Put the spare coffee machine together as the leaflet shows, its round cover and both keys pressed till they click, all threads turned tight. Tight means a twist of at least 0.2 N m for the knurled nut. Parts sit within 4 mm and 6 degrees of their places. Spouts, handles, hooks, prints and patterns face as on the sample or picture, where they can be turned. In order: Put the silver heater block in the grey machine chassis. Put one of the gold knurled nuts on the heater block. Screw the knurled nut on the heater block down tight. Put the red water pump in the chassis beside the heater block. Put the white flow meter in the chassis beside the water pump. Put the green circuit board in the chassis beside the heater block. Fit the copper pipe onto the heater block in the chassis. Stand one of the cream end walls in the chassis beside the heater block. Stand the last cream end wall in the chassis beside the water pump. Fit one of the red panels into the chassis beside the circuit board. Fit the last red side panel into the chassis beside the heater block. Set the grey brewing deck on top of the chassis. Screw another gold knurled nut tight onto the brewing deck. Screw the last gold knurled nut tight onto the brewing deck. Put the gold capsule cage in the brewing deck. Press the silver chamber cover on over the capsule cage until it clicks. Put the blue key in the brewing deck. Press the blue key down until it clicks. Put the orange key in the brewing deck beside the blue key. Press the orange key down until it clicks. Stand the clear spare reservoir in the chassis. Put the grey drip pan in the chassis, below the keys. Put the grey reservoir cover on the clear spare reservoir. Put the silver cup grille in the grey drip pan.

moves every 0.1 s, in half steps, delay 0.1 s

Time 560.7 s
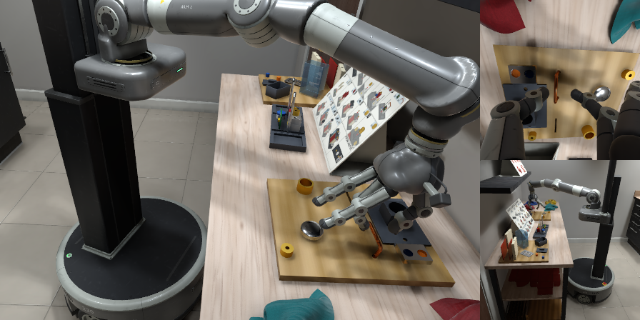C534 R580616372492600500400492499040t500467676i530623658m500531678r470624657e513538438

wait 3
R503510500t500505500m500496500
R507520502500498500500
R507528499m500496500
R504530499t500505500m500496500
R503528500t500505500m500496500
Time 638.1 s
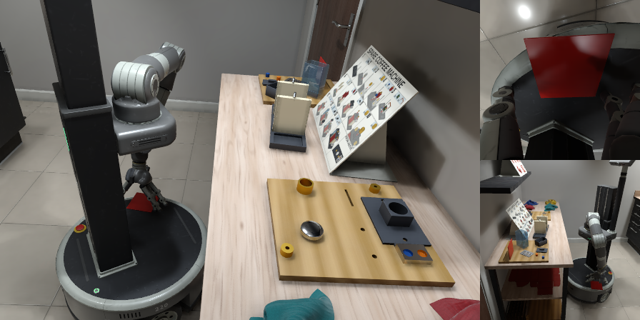C534 R405767543493596474597500474152t500401673i530625657m500589677r470625657e440613595

Rm500496501
Rm500496501
Rm500496501
Rt500501501m500496501
Rm500496501
R500496500m500496501
R500494500t500499500m500496501
R500496500m500496501
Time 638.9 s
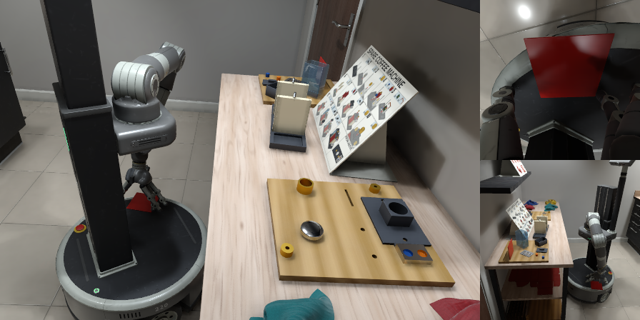C534 R405766543493596474597500474152t500402674i530625657m500581679r470625657e440612595

Rm500496501
Rt500499499m500496501
Rm500496501
Rm500501499
Rt500500499m500496501
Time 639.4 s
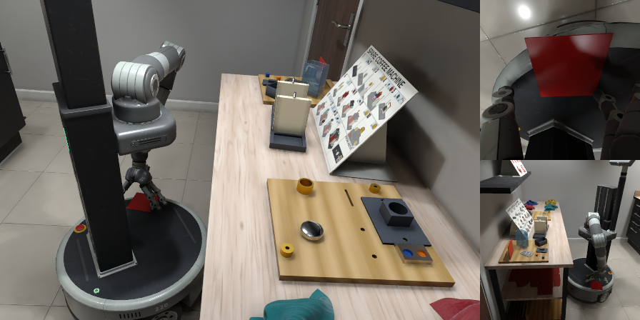C534 R405766543493596474597500474152t500401673i530625657m500575681r470625657e440612595

Rt500501501m500496501
Rm500496501
Rt500502501m500496501
Rt500499500m500496501
hold
Rt500499499
Rt500500499
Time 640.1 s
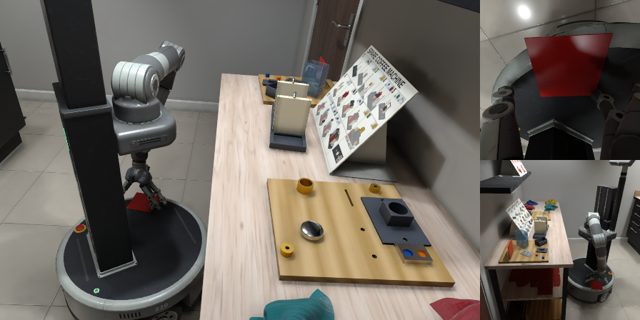C534 R405766543494596473597499474149t500400673i530625657m500572681r470625657e440612595

hold
Rt500501500
Rt500502501
hold
R499500498t500504502
R496500501
R493500501
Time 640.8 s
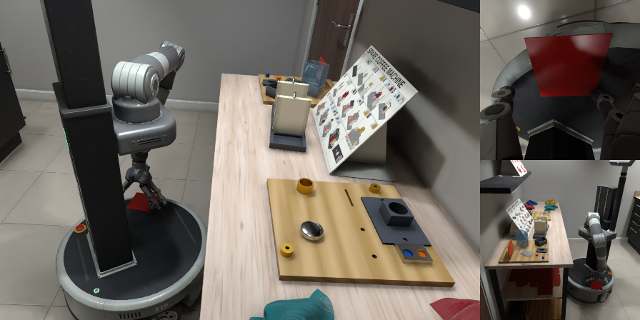C534 R405766542494596473597499475146t500403673i530625657m500572682r470625657e440612595

R490500504t500502501
R487500503
R500500500
Rt500501501
hold
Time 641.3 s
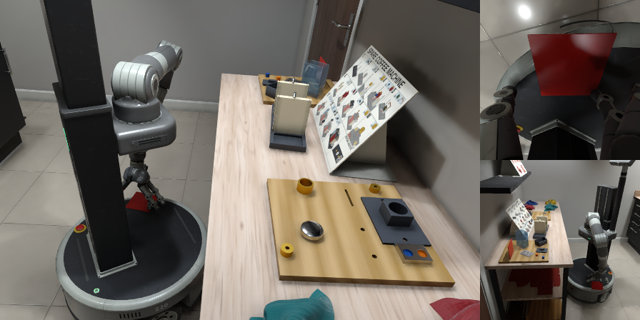C534 R403766543494596473597499474142t500405675i530625657m500571682r470625657e438611595

hold
Rt500499500
Rt500498499
R497500500t500497499
R494500500t500496498
R490500501
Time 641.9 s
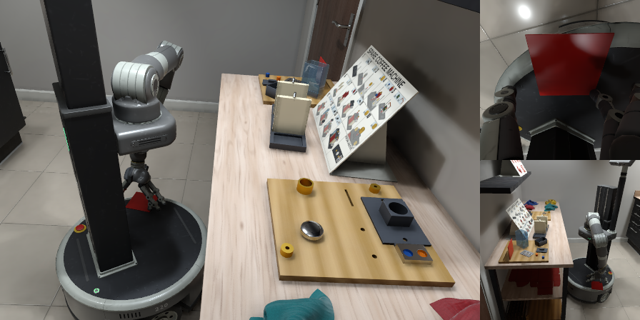C534 R403766543494596473597499475142t500404675i530625657m500570682r470625657e438611595

R486500499t500498499m500499500
R483500499
R482500500
R484500500
R484500500
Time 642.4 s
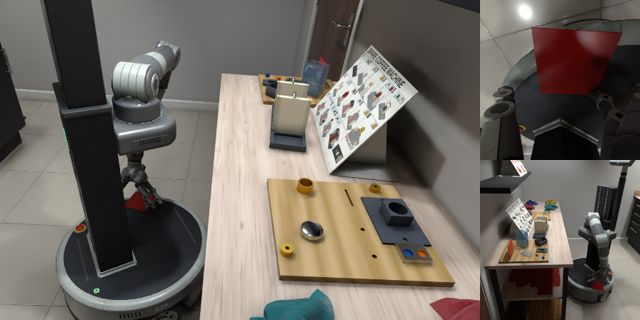C534 R400766543494596474597499474147t500401673i530625657m500571682r470625657e435612596

R483500499
R483500499
R483500502
R483500502
R483500499
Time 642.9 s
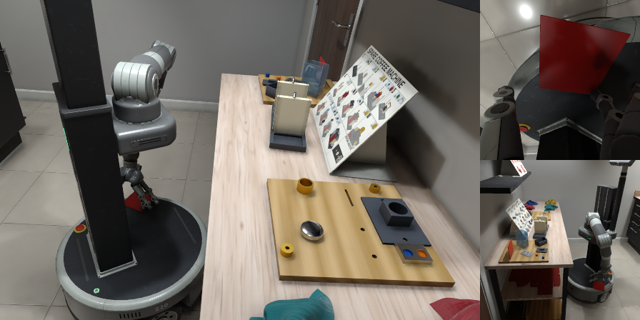C534 R395766543494596473597499474147t500401673i530625657m500570682r470625657e430612596

R483500499
R484500500
R484500500
R484500500
R489500499
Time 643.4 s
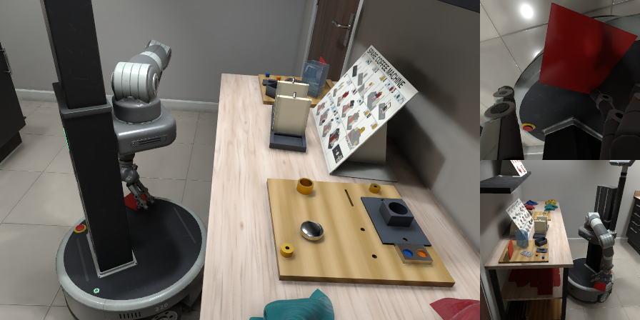C534 R390766543494596474597499474147t500401673i530625657m500570682r470625657e426612596

R494500500
hold
hold
R498500501
R496500501
R493500501
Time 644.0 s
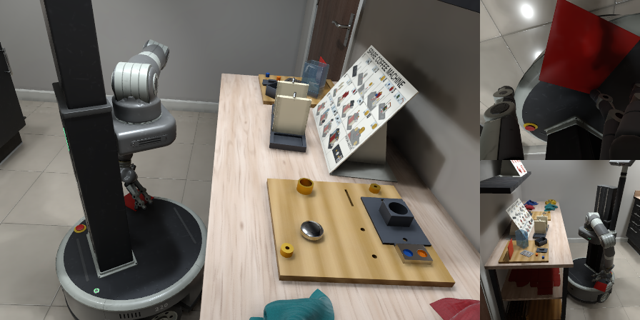C534 R389766543494596473597499474147t500401673i530625657m500570682r470625657e424612596

R487500500
R483500502
R483500502
R483500502
R483500502
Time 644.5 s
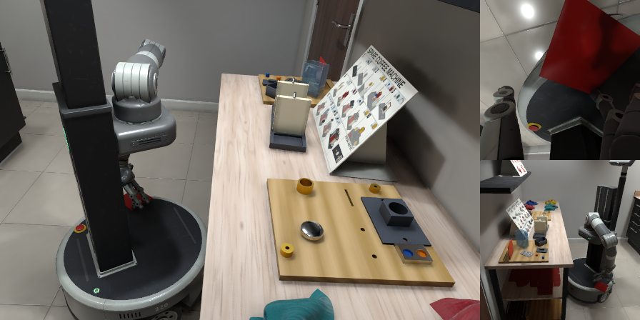C534 R385766543494596473597499474147t500401673i530625657m500570682r470625657e420611595

R483500502
R483500502
R483500502
R483500502
R481500503
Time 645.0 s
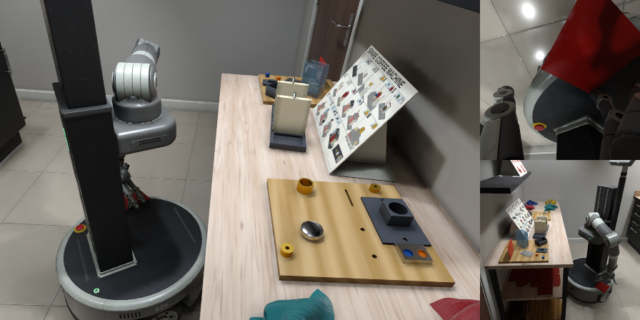C534 R380766543494596473597499474147t500401673i530625657m500570682r470625657e414611595

R481500503
R483500502
R487500500
R493500501
R496500501m500498500
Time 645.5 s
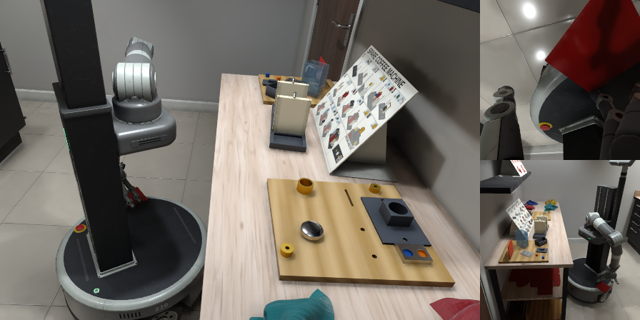C534 R376766544494596474597499474147t500401673i530625657m500570682r470625657e408610594

hold
hold
hold
R500496500t500515503m500511497
R500494500t500519503
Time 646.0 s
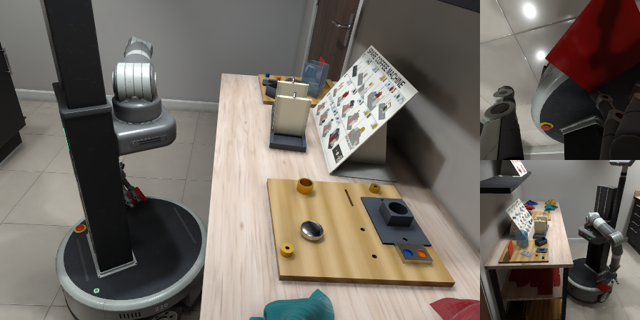C534 R375765544494596474597499474145t500401673i530625657m500569682r470625657e408610594

hold
R502498499t500511499m500505498
Rt500500501i500499501m500496500
Rt500508503i500495505m500478503r500497503
Rt500502500i500501500m500496500r500500499
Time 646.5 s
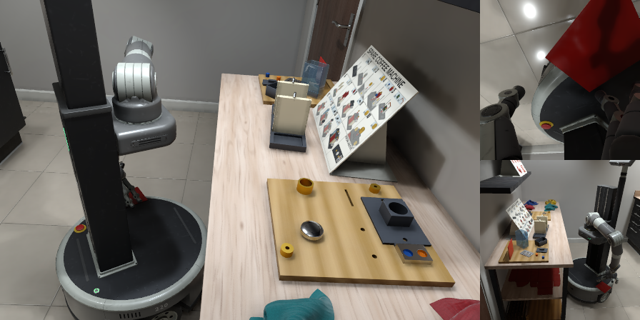C534 R375765544493596474597500474135t500419677i530624657m500578679r470625657e408609594

Ri500501499m500500499r500500499
Rt500500498r500502498
R500498500t500502500i500499500m500494500r500500501
R500488500t500501499i500502498m500499499r500501500
R500474500t500509499m500491499
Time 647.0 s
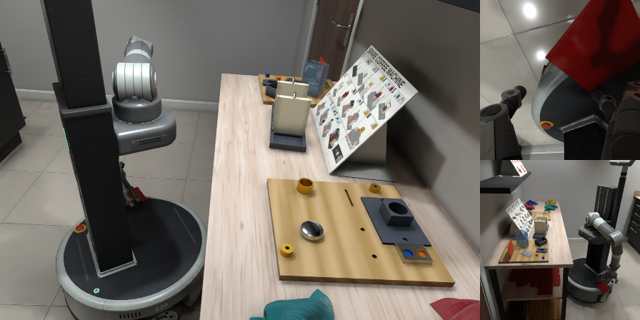C534 R375764544493596474597500474124t500423677i530620661m500570679r470625657e408609594

R501454507t500512499m500491499
R502438514m500489500
R503434521t500508500m500488500
R504438523t500506500m500488500e441408472
R501452520t500506500m500488500e455426475
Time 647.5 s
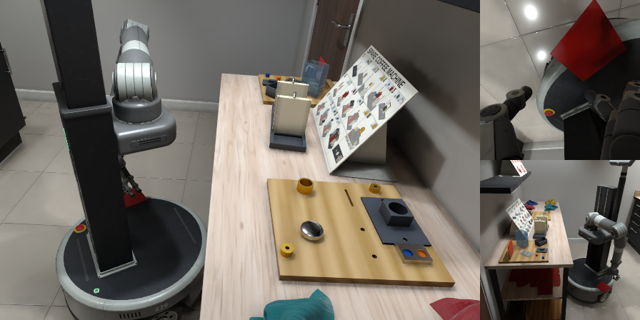C534 R376749548493596474597500474098t500435676i530621660m500557678r470625657e406593592

R500468513t500507500m500488500e494462490
R501486504t500509500m500488500e507486499
Rt500510500m500488500e503500500
Rt500509500m500488500
Rt500511500m500488500
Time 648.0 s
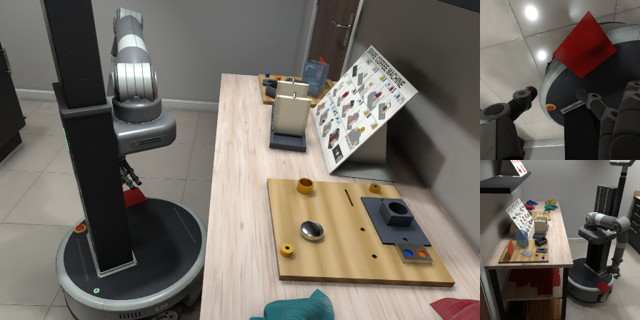C534 R376743550493596474597500474071t500446676i530621660m500539678r470625657e401582589

Rt500512500m500488500
Rt500512500m500495500
Rt500512500m500495500
Rt500512500
Rt500512500
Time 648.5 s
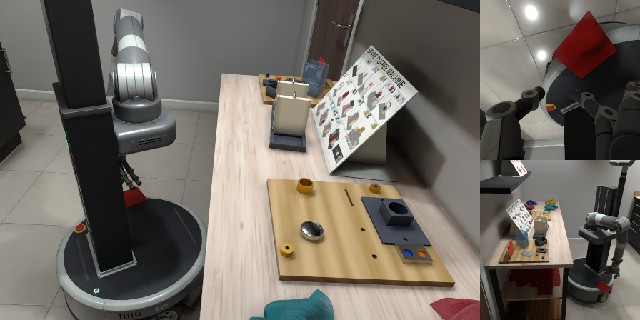C534 R376743550493596474597500474043t500461676i530621660m500527678r470625657e401583589

R497500503500498500500t500507498i500502498m500488496r500499501
R492502507501496504500t500502500i500503497m500499500r500500499
R488504510502492506500t500503499m500496499
R482506513502490509500t500513497i500501499m500486495r500498502e490502498
R476506518503486513500t500503500i500504496m500504501r500503497e490504498
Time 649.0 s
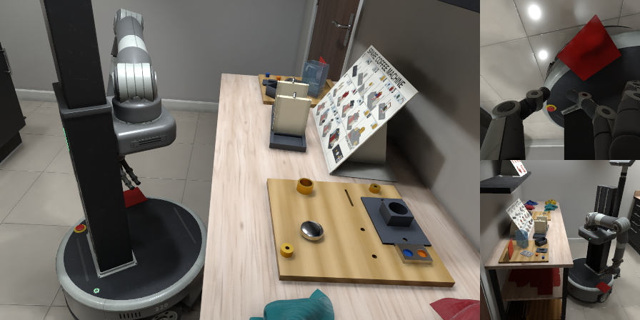C534 R374744552491596474598503479029t500470675i530620661m500521677r470621660e402583590

R471508522505482515500t500501501i500505496r500503497e492502499
R467508523504478517500r500505496e490508498
R463508524506474519500
R460506524507472520500e492510499
R457506524506468522500r500502498e483508496
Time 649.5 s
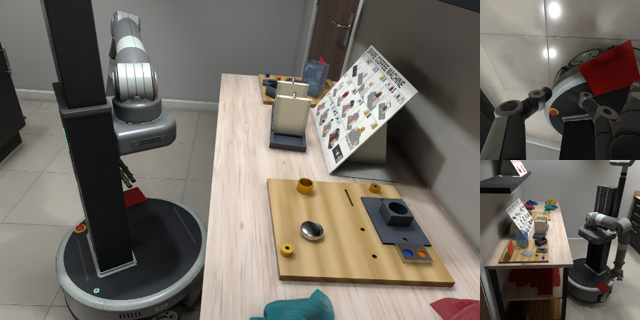C534 R364746557481595475598519500029t500473676i530624657m500525678r470624658e399585589

R456506525504464523500e487512498
R457504524505458524500e487514498
R460504518505456524500
R464502513505456524500
R471502509504454523500
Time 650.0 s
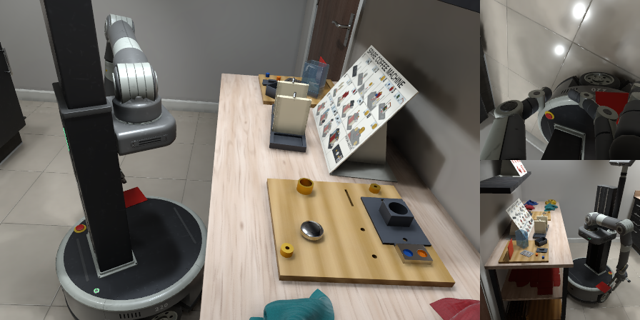C534 R353748563471591470584539537030t500473676i530625657m500525678r470625657e393588588

R477502507503450521500
R483500504501448520500
R491500502500448518500
R500502500500448516500
R508502501500448513500e485514495
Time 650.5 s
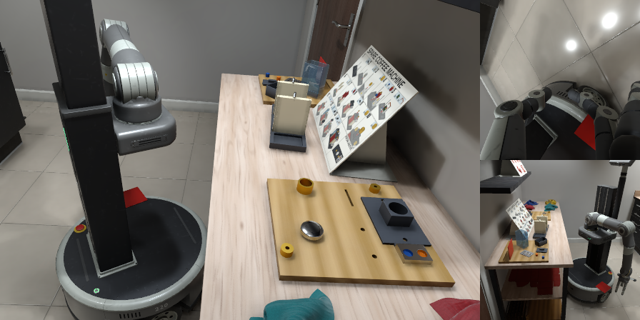C534 R348748564471586457548552571030t500473676i530625657m500525678r470625657e388592586

R517500504499448511500
R522500507498448507500
R526502509498448504500
R532502512497450503500e483518493
R537500515496452501500e488518495
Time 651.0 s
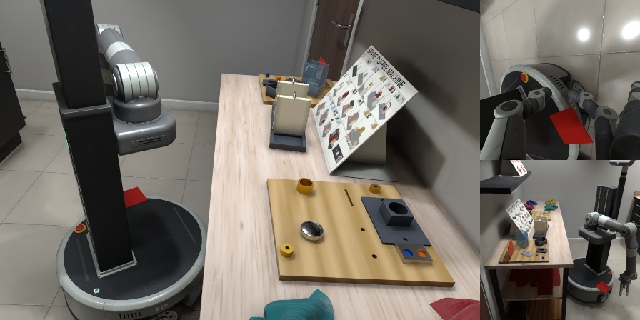C534 R354748565490583446502555584030t500473676i530625657m500525678r470625657e383596584

R538498520496454498500e485512492
R538496523497456497500e482514492
R538496525498460494500e481512490
R536496527498464494500
R534494527499468493500
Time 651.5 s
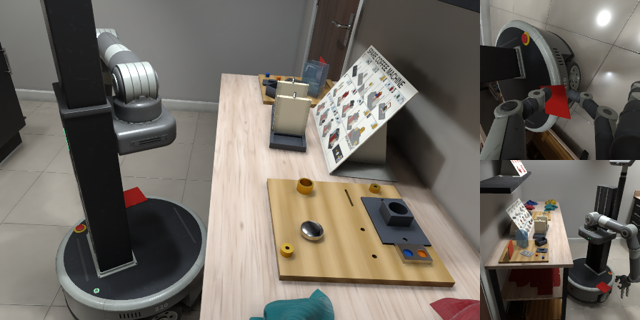C534 R365748572515581444470558576030t500473676i530625657m500525678r470625657e379599582

R531494526499472493500
R527494525499474493500e492506494
R522494523499478493500
R517492520498484494500
R513494515499488496500
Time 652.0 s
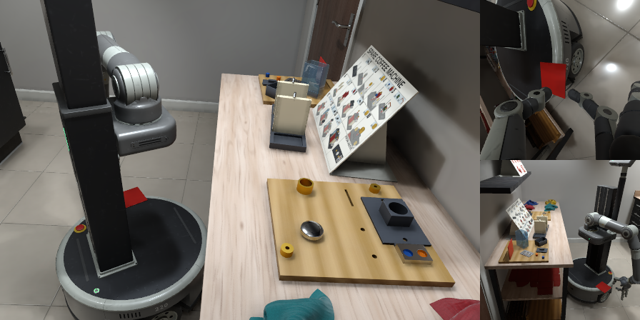C534 R373746579533579448456561566030t500473676i530625657m500525678r470625657e376602580

R512498511500490497500
R505498506
hold
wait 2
R500498500
hold
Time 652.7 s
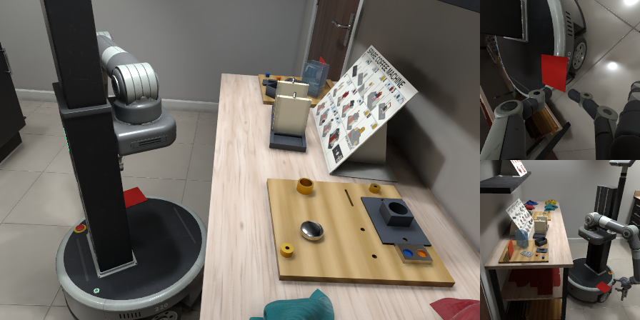C534 R376745581537578450453562563030t500473676i530625657m500525678r470625657e375602580

hold
Re501502502
Re504500502
Re503500500
Re499502498
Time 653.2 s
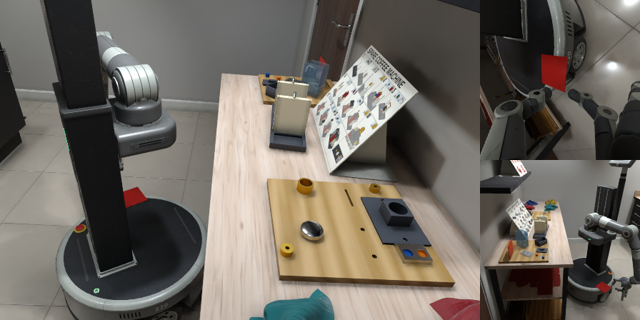C534 R376745581537579450453562563030t500473676i530625657m500525678r470625657e375602580

Re500500497
Re502502499
Re502504499
Re502502496
Re502504496
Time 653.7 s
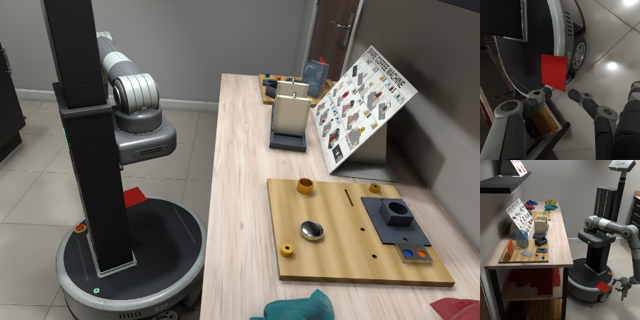C534 R376745581537579450453562563030t500473676i530625657m500525678r470625657e376602579

R500496500e503502495
Re503504495
Re505506493
Re505508493
Re505508493
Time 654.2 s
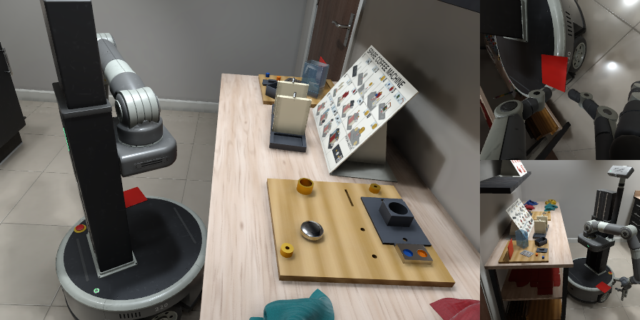C534 R376745581536579450453562563030t500473676i530625657m500525678r470625657e377603578

Re505508493
Re503508492
Re503510492
Re506510492
Re506510492
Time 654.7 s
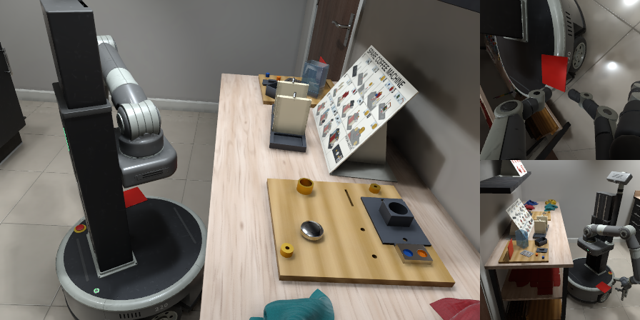C534 R376745581537579450453562563030t500473676i530625657m500525678r470625657e378604575

Re505510490
Re505512490
Re506512489
Re506512489
Re506512489
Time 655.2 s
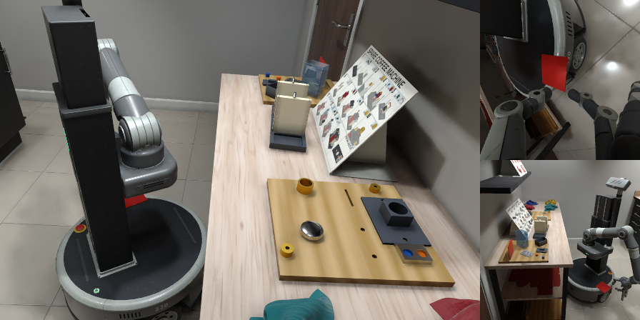C534 R376745581537579450453562563030t500473676i530625657m500525678r470625657e380607572

R500502500e506514489
Re506514489
Re505512490
Re505510493
Re503508495
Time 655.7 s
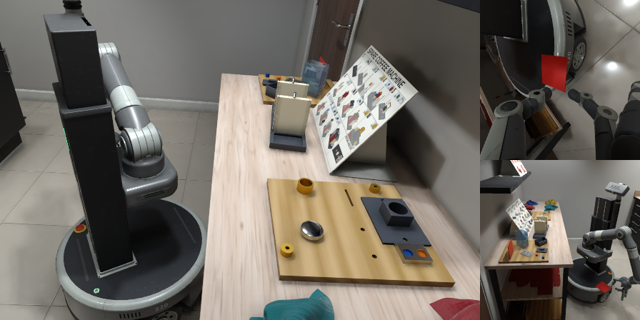C534 R376745581537579450453562563030t500473676i530625657m500525678r470625657e382609569

Re502508496
hold
Re502506499
hold
hold
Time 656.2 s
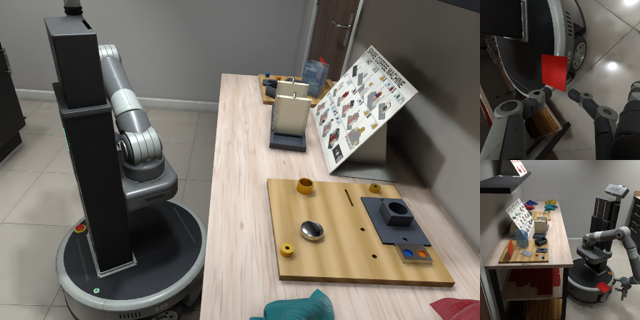C534 R376745581537578450453562563030t500473676i530625657m500525678r470625657e383611568

hold
hold
R500514497493500495500t500501500m500499500
R500530497485498489500t500508498i500498502m500489497r500497503
R502548496476498481500t500503500i500500499m500497500r500499500
R503558495470500478500t500509497i500498501m500487496r500497503
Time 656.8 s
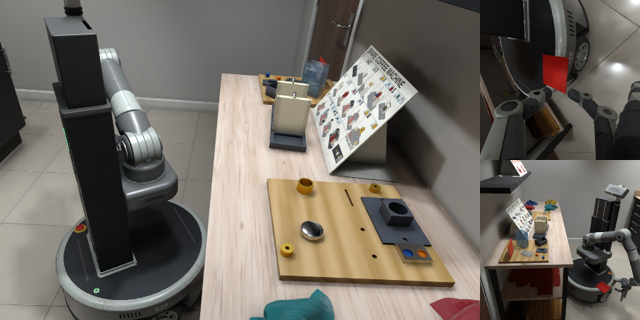C534 R376748581540574446455567559027t500474676i530625657m500523678r470625657e381617570

R505562496469500476500t500499501i500501499m500503502r500500499
R506558495470500478500i500505496r500504496
R506556492470500478500i500505496r500504496
R508554491472500480500r500505496
R508550488475500480500m500501500
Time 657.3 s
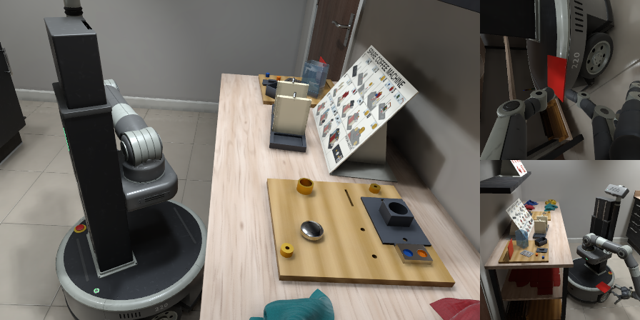C534 R377763579554545429473589536022t500477676i530624657m500521678r470621660e374653578

R510540484477500483500
R511528482483500486500r500501499
R509512489491500492500
Ri500502498
hold
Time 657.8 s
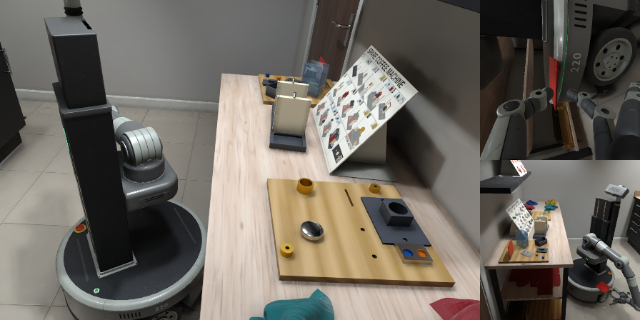C534 R380772575558523422486597519023t500476676i530623658m500522678r470625657e373679577

hold
R505500493497500497500
R509500487493500495500
R513502481490500495500
R513500481492500494500
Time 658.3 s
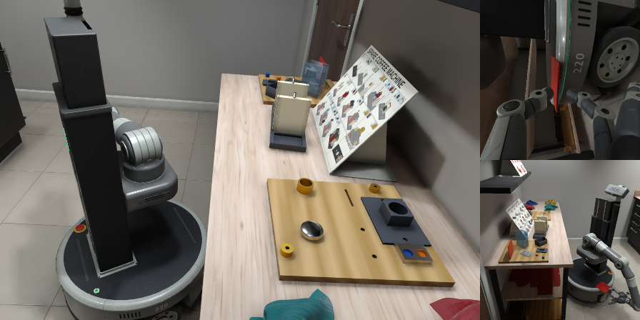C534 R381772573559519421488598515023t500476676i530623659m500522678r470625657e373680576

R513500481492500494500
R513500484492500494500
hold
R502500499499500498500
R500500500
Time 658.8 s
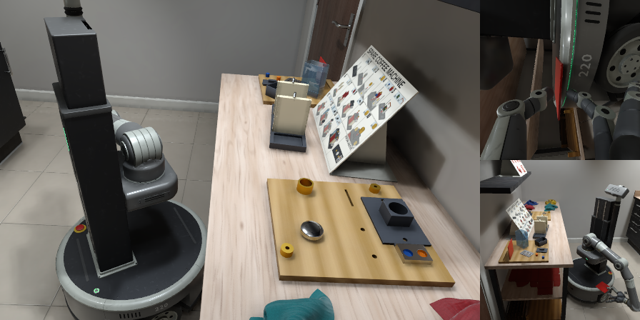C534 R384772570560512421493599509023t500476676i530623659m500522678r470625657e374684576

hold
Rt500504500i500502498m500495500
Rt500505500
Rt500505500m500494500
Rt500505500m500494500
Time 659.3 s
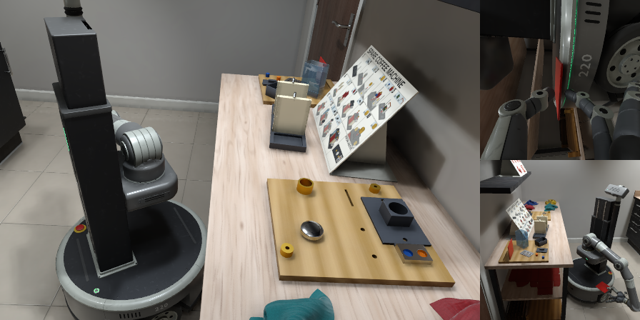C534 R384772570560511420493599509016t500479676i530622659m500518678r470625657e374684576

Rt500505500m500494500
Rt500505500m500494500
Rt500505500m500494500
Rt500505500m500494500
Rt500505500m500499500
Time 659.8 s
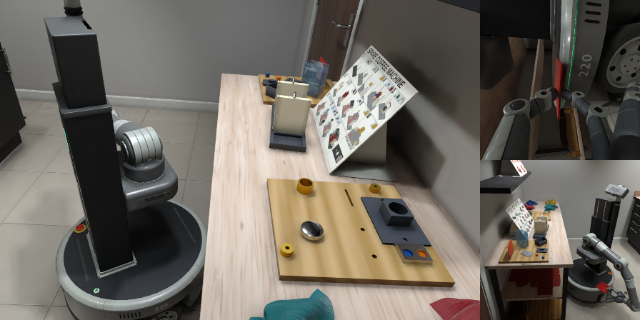C534 R384772570560511420493599509002t500485676i530622659m500511679r470625657e374684576

Rt500505498i500502498m500491496r500499501
Rt500515493i500499501m500476487r500496504
Rt500523487i500496504m500462476r500493506
Rt500526485i500492506m500460473r500492507
R500498500i500491507m500459474r500490508
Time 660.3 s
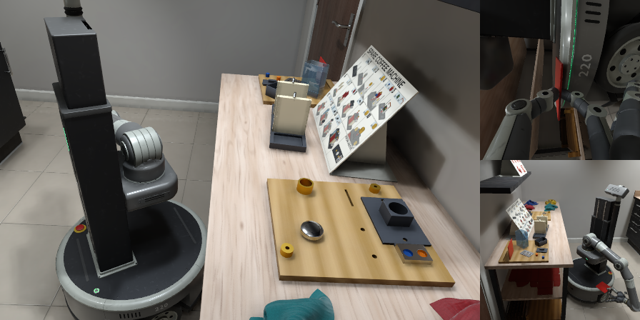C534 R384772570560511420493599509000t500488675i530619662m500509678r470619662e374684576

R500488500503500503500i500492506r500492506
R500476500508500506500i500492505
R501464502516500513500i500494504r500496503
R498456501523500517500i500495503r500497502
R497450503528500520500i500494503
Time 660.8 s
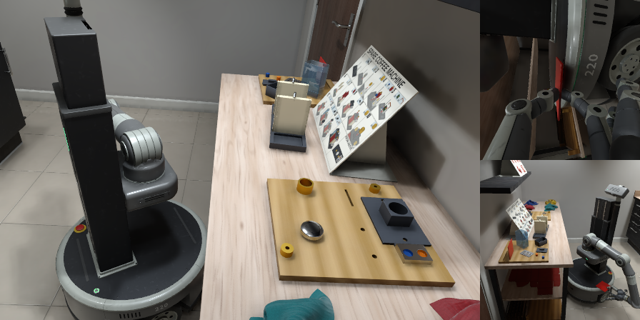C534 R384766570558522422486597518000t500489675i530607670m500509678r470610669e373672578

R498450501532500522500e502356490
R498450501534500524500
R497450503531500524500i500495502r500499500
R495452504531500524500i500495503
R495454504531500524500i500494503r500498501
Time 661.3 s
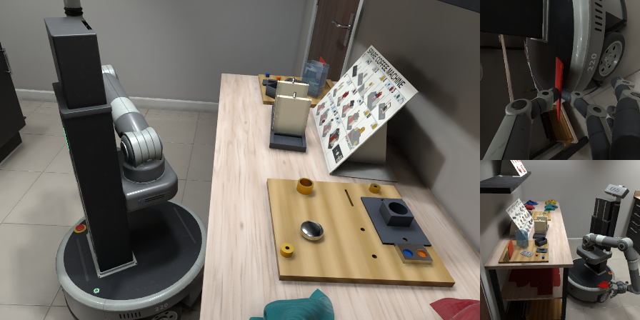C534 R384754570550556434466583545000t500489675i530600674m500509678r470607671e376633575

R497456505531500524500r500495503
R497458505531500524500
R497460505531500524500
R495464507531500524500
R495466507530500522500
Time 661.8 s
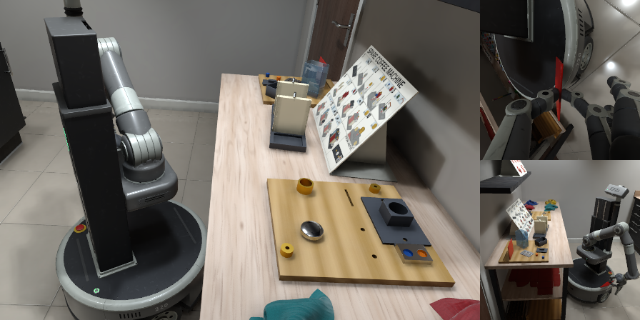C534 R382743572533583455450556566000t500489675i530595676m500509678r470602674e386603563

R495466507531500521500
R495470510532500522500
R494474508531500524500
R492476509531500524500
R492478509531500524500
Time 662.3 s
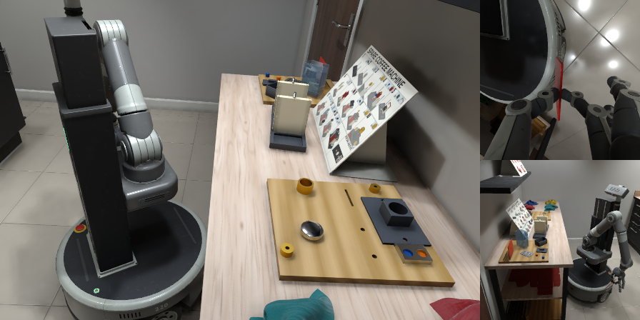C534 R380735575513598483442521578000t500489675i530595676m500509678r470602674e398584547

R494484511530500522500
R494488511525500520500
R494490508520500514500
R497492505515500511500
hold
